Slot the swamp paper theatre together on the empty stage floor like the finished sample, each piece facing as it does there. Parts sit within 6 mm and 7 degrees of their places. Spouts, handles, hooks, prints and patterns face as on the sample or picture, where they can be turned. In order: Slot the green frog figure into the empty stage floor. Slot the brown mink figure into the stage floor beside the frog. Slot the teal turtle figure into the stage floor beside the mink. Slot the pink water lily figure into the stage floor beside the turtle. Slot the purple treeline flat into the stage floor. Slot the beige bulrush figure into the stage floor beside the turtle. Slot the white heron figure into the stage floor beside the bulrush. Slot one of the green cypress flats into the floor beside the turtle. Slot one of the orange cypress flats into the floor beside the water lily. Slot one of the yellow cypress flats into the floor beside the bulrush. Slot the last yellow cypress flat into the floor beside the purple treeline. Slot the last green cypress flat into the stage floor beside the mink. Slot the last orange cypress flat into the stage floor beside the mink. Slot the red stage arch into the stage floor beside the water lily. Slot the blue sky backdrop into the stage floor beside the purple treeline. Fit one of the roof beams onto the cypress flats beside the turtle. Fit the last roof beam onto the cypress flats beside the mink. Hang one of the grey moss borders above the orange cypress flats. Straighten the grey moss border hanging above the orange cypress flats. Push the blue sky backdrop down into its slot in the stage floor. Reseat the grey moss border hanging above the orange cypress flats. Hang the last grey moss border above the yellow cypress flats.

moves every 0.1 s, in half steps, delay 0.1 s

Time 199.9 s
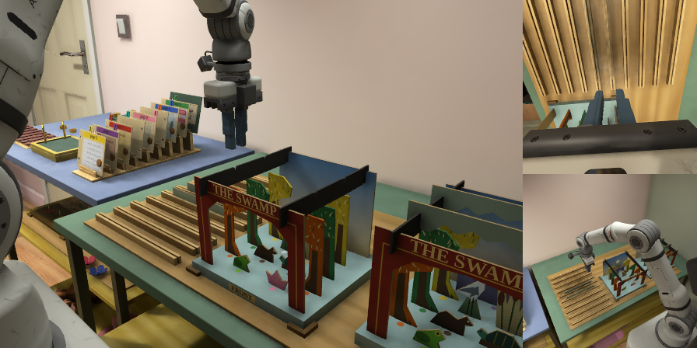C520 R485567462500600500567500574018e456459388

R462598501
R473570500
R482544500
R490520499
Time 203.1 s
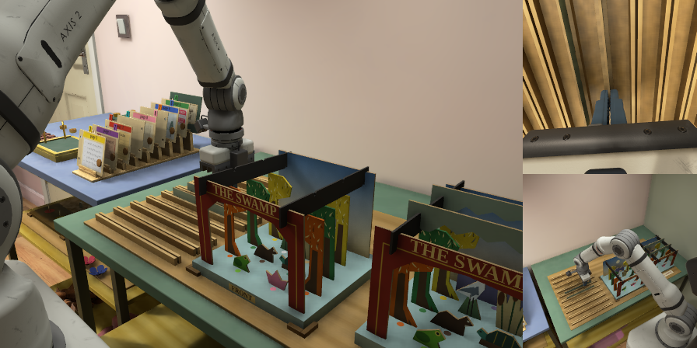C520 R481597468500600500567500574002e459474404

R509432487
R518410474
R530392460
R536382451
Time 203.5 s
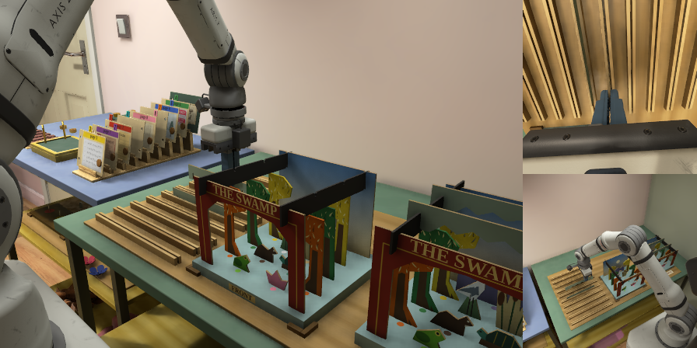C520 R484583464500600500567500574002e458468397

R540378447
R540380447
R538390448
R536406451
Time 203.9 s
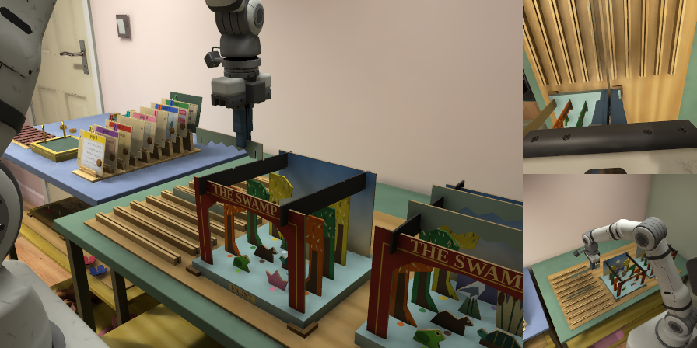C520 R491559454500600500567500574002e457455382

R530436460
R522464469
R523488472
R528498463
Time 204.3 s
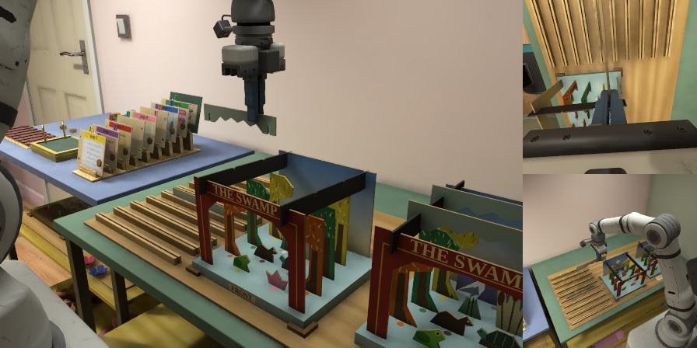C520 R497547446500600500567500574002e456449372

R545506441
R561512420
R574516403
R578516395
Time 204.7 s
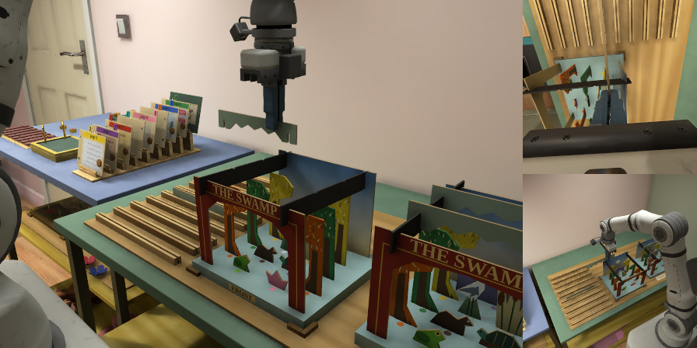C520 R507549433500600500567500574002e458447367

R577516397
R570516407
R550512432
R530508457
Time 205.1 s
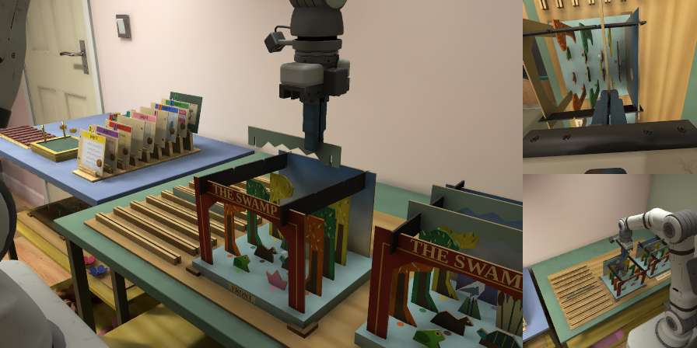C520 R521552414499600501567500574002e463446359

R515502481
R507502493
R503500497
R501500499
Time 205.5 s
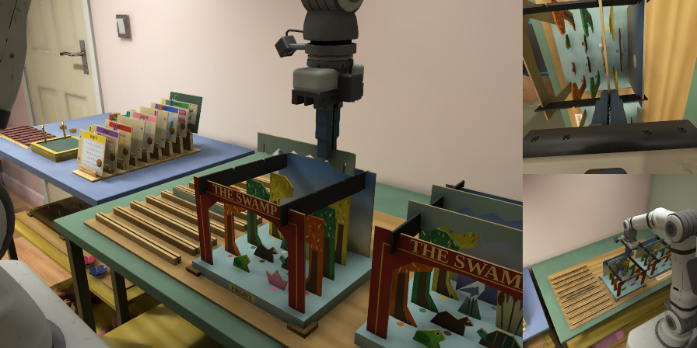C520 R524553410500600500567500574002e464446357

hold
hold
R500500500
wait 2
R494490497
R487478494
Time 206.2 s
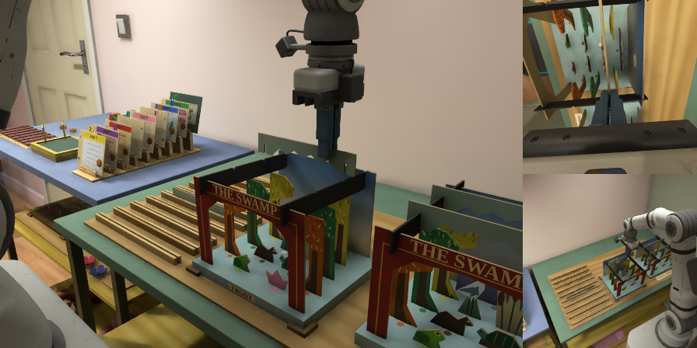C520 R524553409500600500567500574002e464446357

R477460490
R470448486
R467440486
R467442486
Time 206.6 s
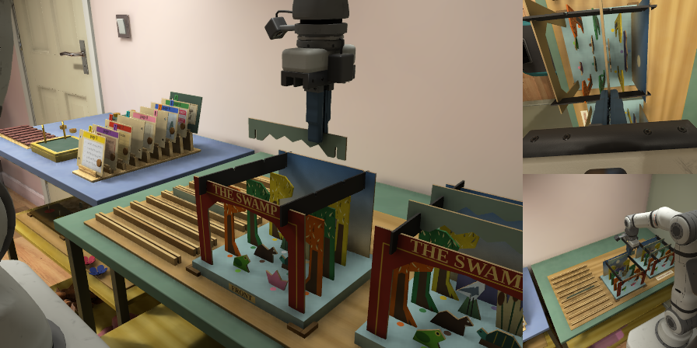C520 R519545407500600500567500574002e459443353

R472454489
R481470491
R491484495
hold
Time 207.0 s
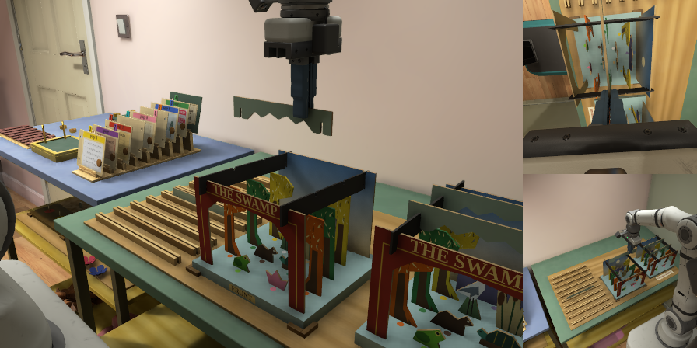C520 R514536405500600500567500574002e452440347

hold
hold
R500508494
R496520486
R493536475
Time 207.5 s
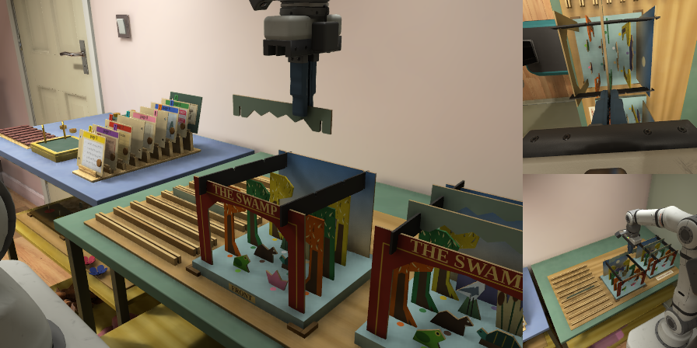C520 R514536405500600500567500574002e452440347

R491548465
R491556462
R493556466
R495544479
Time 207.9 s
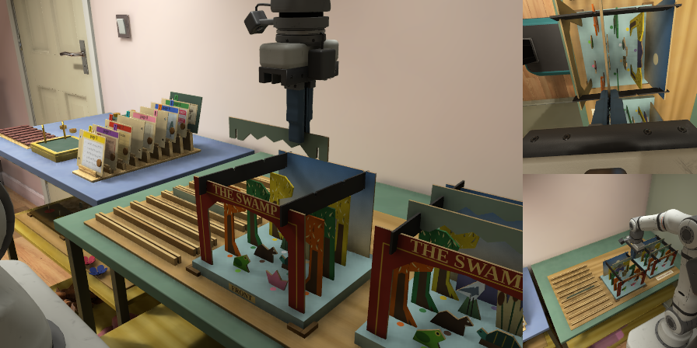C520 R513545399500600500567500574002e452440346

R497528492
R499514499
R500508500
hold
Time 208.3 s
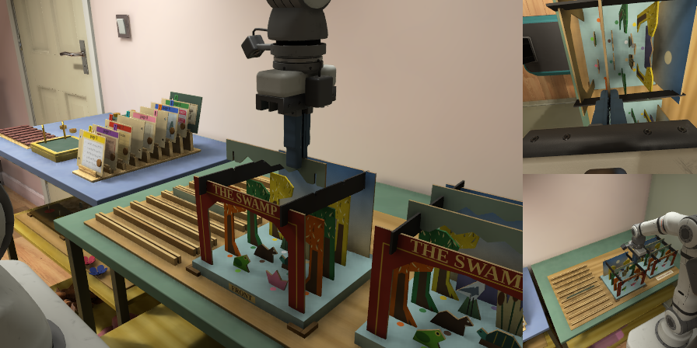C520 R512552396500600500567500574002e453440346

R500502500
hold
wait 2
R500502500
R500506500
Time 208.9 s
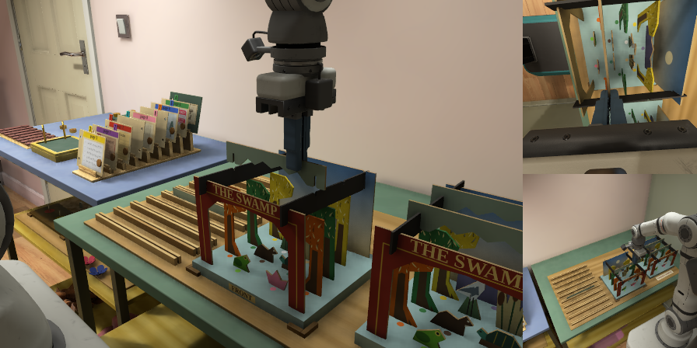C520 R512553396500600500567500574002e454440347

R500510500
R499510501
R499510501
R500510500
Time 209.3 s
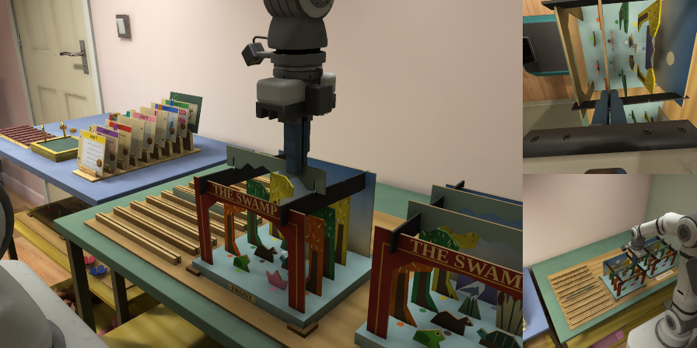C520 R512555396500600500567500574002e454441347

R501512499
R500512500
R500512500
R500512500
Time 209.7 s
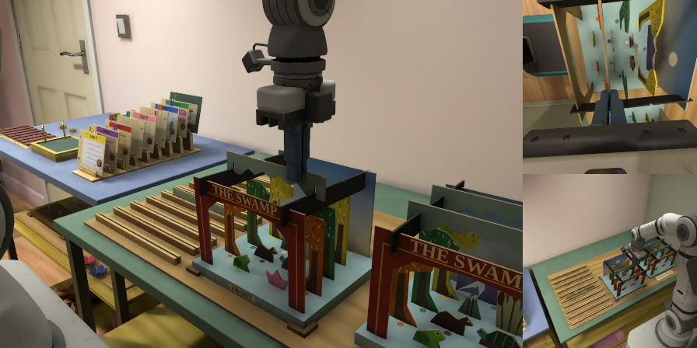C520 R512557396500600500567500574002e455441348

R500512500
R500510500
R500508500
hold
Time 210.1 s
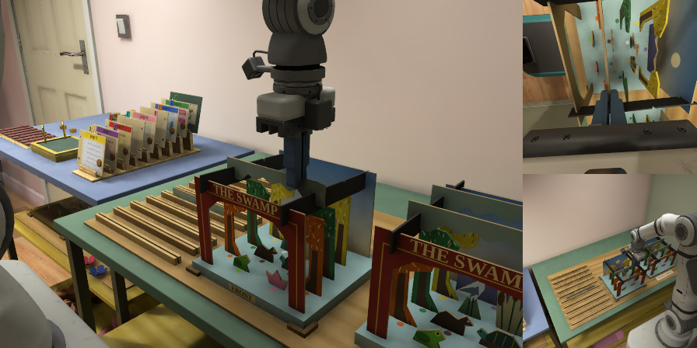C520 R512559396500600500567500574002e457442349

hold
hold
R500500500500500500510
R500500500500500500506
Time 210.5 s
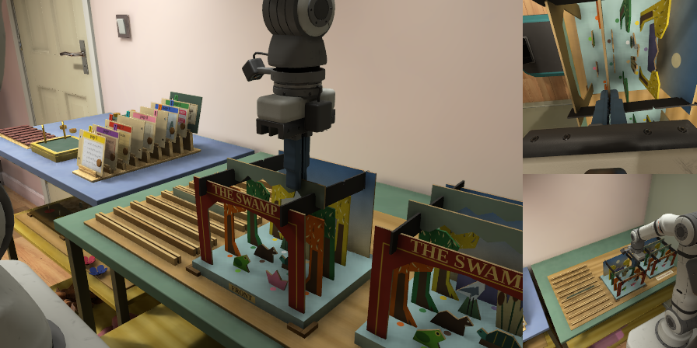C520 R512560396500600500567500574002e457442350

hold
hold
hold
hold
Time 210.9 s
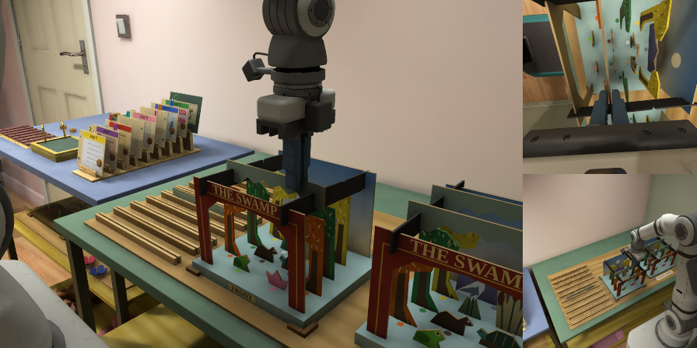C520 R512560396500600500567500574006e457442350

hold
hold
hold
hold
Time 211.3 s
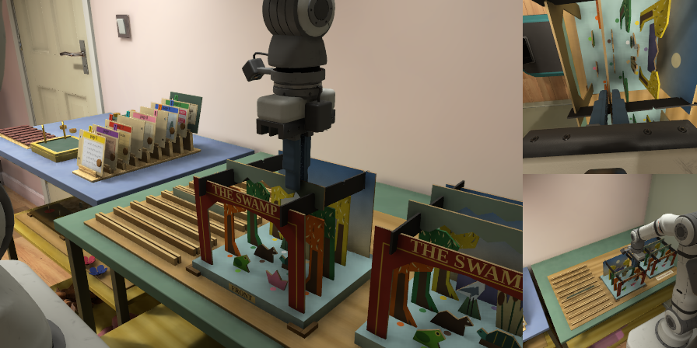C520 R512560396500600500567500574006e457442350

R500496500
R500492500500500500512
R500480500
R500468500
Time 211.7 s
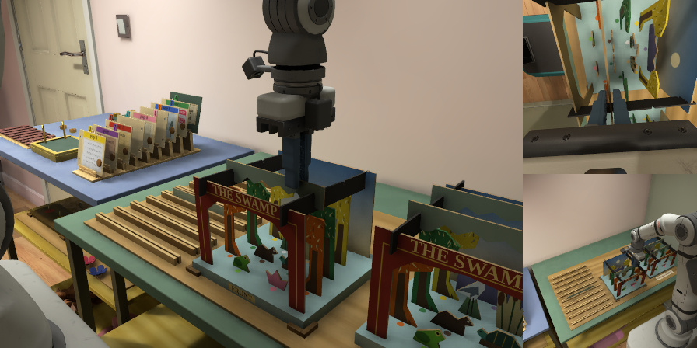C520 R512559396500600500567500574013e457442349

R503458500500508500500
R507456501500520500500
R514472505499544499500
R523490507499566499500
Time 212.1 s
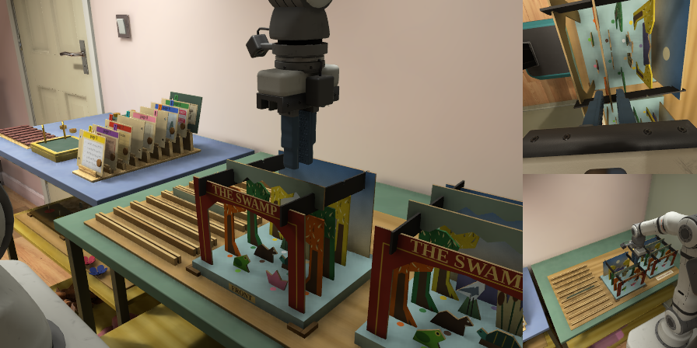C520 R513551396500600500573500568018e454440347

R530502508497584500497
R535504509497592500500
R533502508497596500500
R532502510497598500500
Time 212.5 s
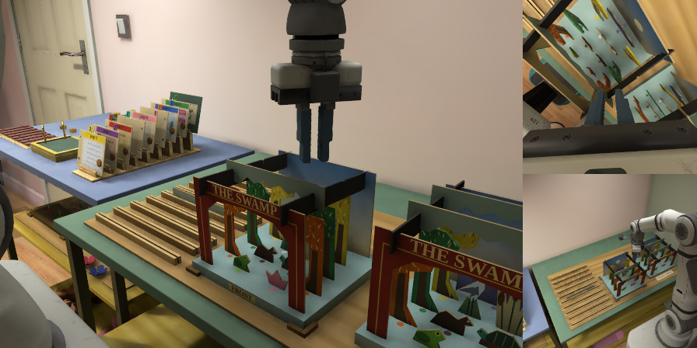C520 R519551398500600498599500516015e457442349

R533502508497598500500
R532506510497594500500
R527512508499580501500
R520518507500562500500
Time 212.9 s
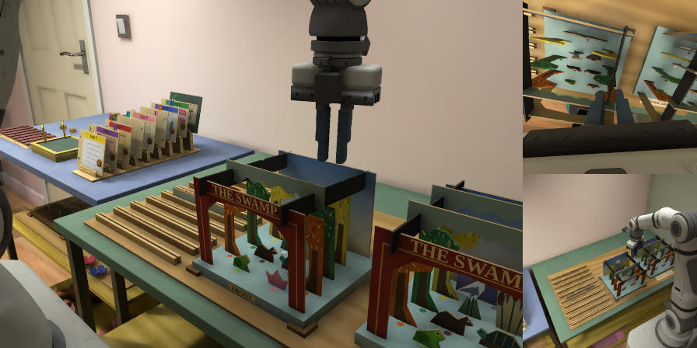C520 R525552400498600496588500452015e463444353

R511526502500536500500
R504526501500516500500
R500520500
R500510500
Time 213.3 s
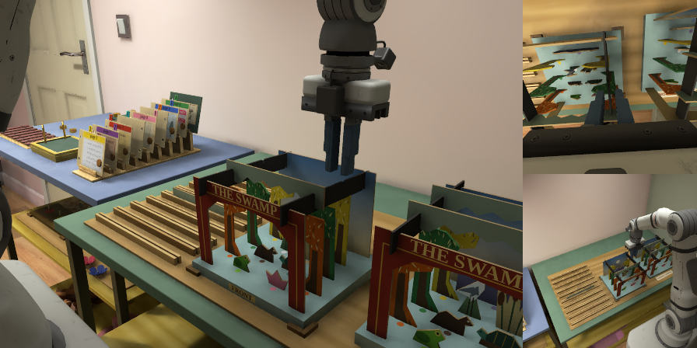C520 R527556401497600496575500433015e467446355

R500504500
R500502500
hold
R500500500
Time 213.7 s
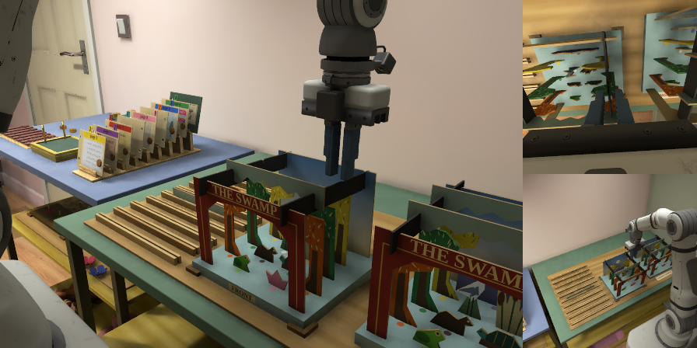C520 R527558401497600497575500434015e468447356

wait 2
R499508501
R497516503
R499522501
R499520499
R499514499
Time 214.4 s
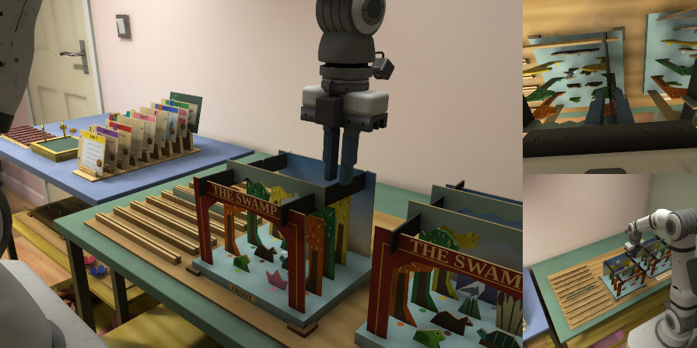C520 R527560401497600497575500434015e469447357

hold
hold
R500498500500500500485
hold
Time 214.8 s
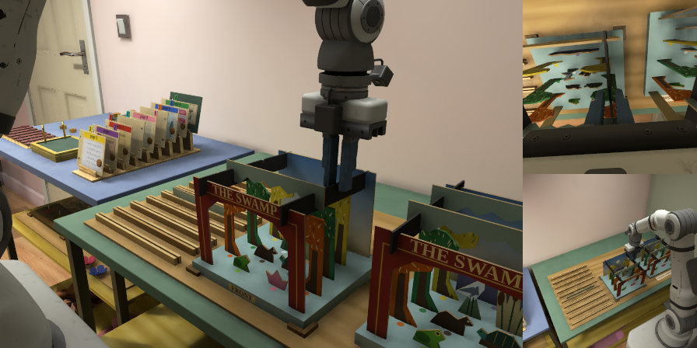C520 R527562401497600497575500434015e469448357

hold
hold
hold
hold
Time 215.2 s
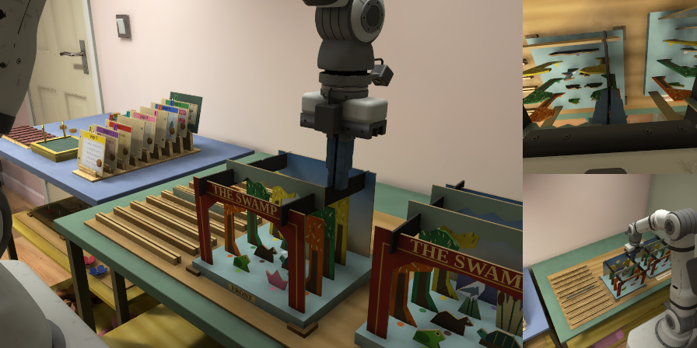C520 R527562401497600497575500434002e469448357

hold
R500498500501500499500
R500496500
R500494500503500497500
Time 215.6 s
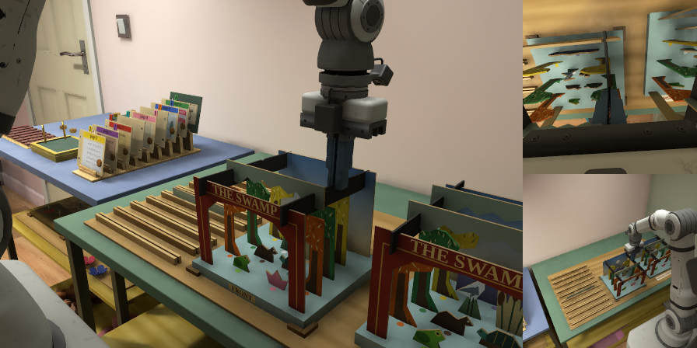C520 R527562401497600497575500434002e469448357

R500496500503500497500
R500496500504500496500
R500496500
R499496499504500498500
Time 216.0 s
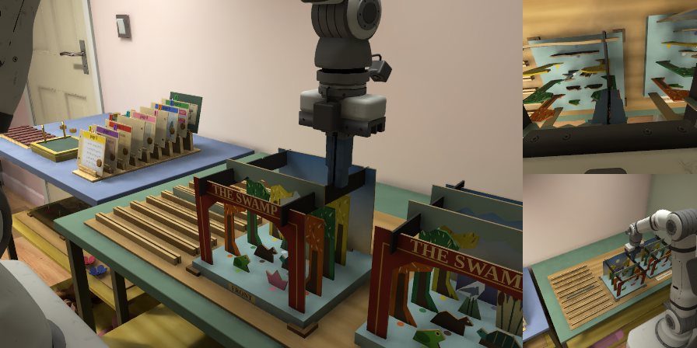C520 R527561401500600499575500434002e468447356

hold
hold
hold
hold
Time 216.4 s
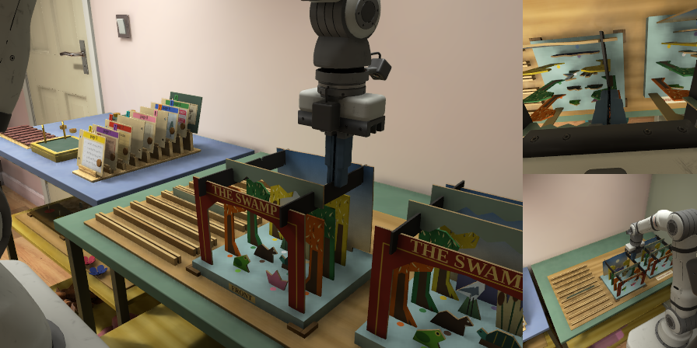C520 R527561401500600500575500434002e467446355

hold
hold
hold
hold
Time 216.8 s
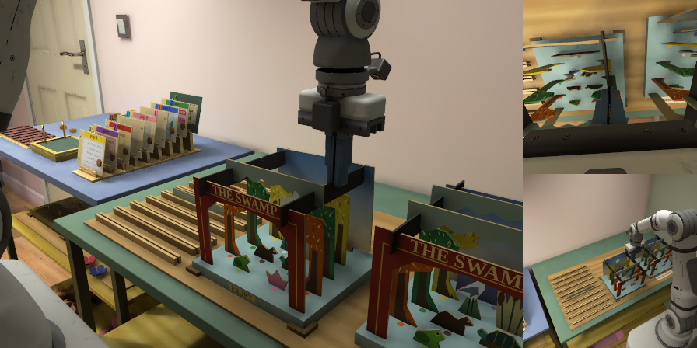C520 R527561401500600500575500434002e467446355

hold
hold
hold
hold
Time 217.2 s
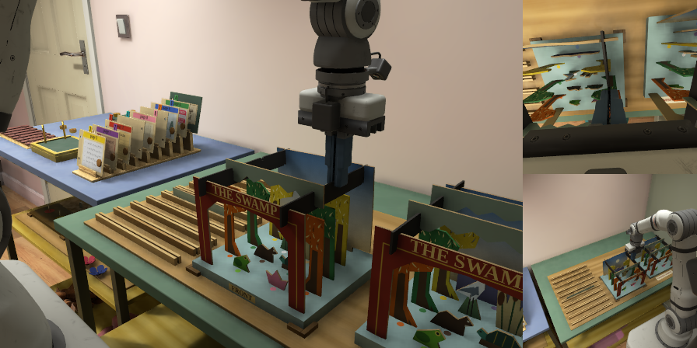C520 R527561401500600500575500434002e467446355

hold
hold
hold
hold
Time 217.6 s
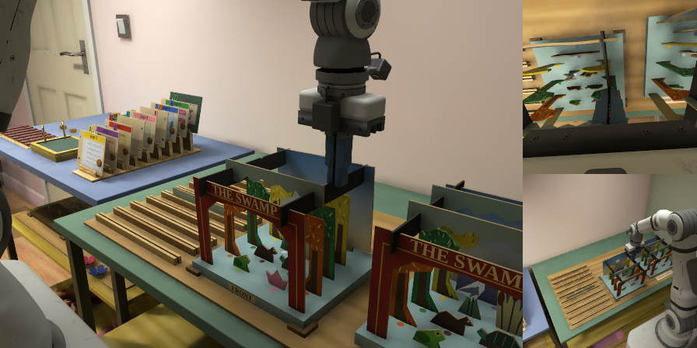C520 R527561401500600500575500434002e467446355

hold
hold
hold
hold
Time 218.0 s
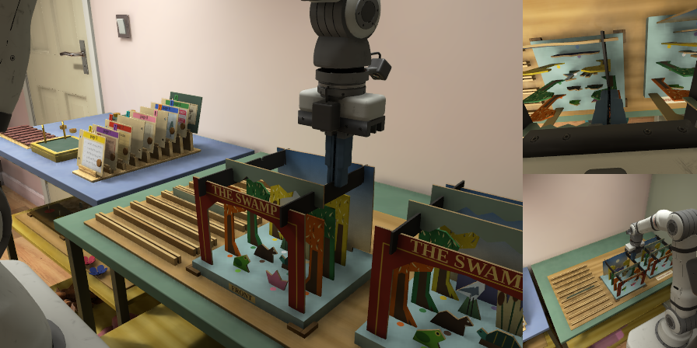C520 R527561401500600500575500434002e467446355

hold
hold
hold
hold
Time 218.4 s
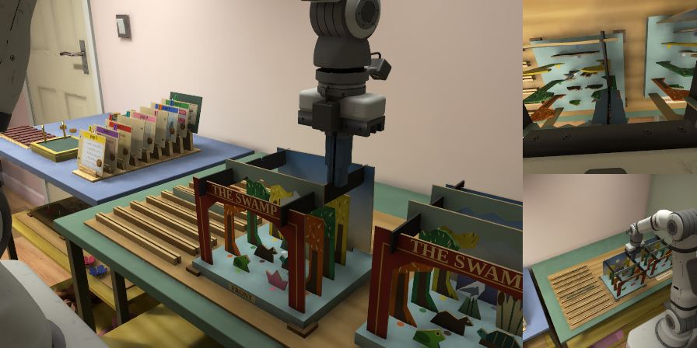C520 R527561401500600500575500434002e467446355

hold
hold
hold
hold
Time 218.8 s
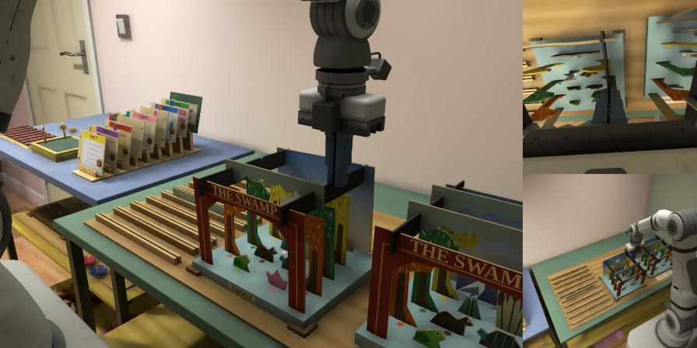C520 R527561401500600500575500434002e467446355

hold
hold
hold
hold
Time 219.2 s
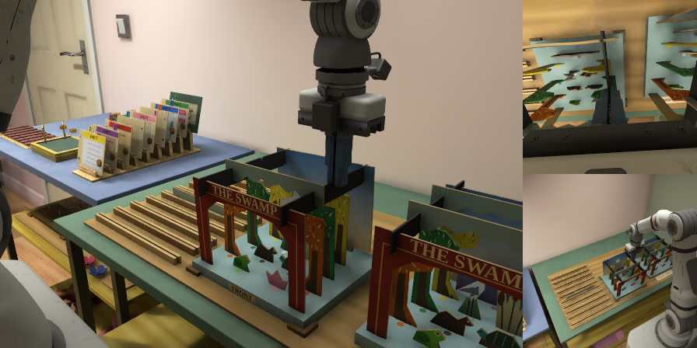C520 R527561401500600500575500434002e467446355

hold
hold
hold
hold
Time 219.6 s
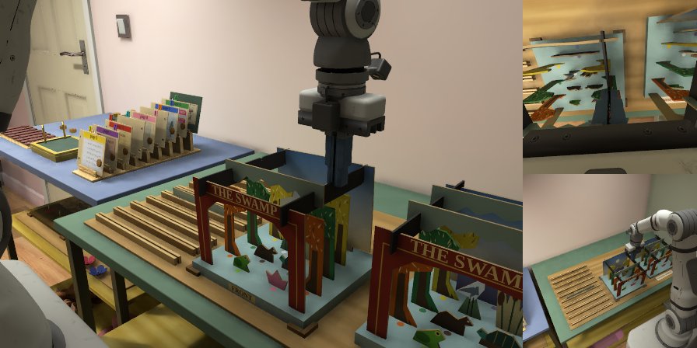C520 R527561401500600500575500434002e467446355

hold
hold
hold
hold
